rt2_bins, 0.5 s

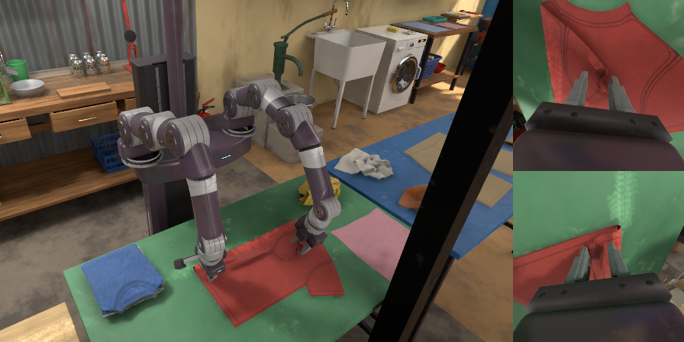R 393 -147 835, -34 16 -93, -94 0 35, 34. L 471 161 836, -34 0 -94, 94 0 -34, 38. Base. Camera 1064 -542 1709, -65 53 -55, 61 79 6

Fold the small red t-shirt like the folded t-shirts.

0 140 126 148 130 106 127 162 137 128 149 127 113 128 151 128 128 128
